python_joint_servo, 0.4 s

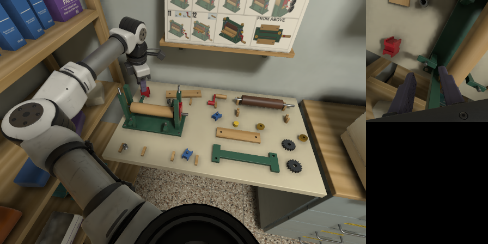R joints -68 95 85 82 92 91 37, 785 283 150, 10 10 -99, -78 -61 -14, 35. Torso joints 678. Base. Head 10 50. Camera 246 14 605, 64 12 -76, 18 -98 0
arm.servo_j([-1.183, 1.663, 1.489, 1.433, 1.610, 1.592, 0.652])
arm.gripper.move(0.035)
torso.move(0.678)
base.move(0.000, 0.000, 0.000)
head.move(0.183, 0.868)

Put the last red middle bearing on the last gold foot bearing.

arm.servo_j([-0.963, 1.638, 1.578, 1.055, 1.650, 1.582, 1.127])
head.move(0.181, 0.868)
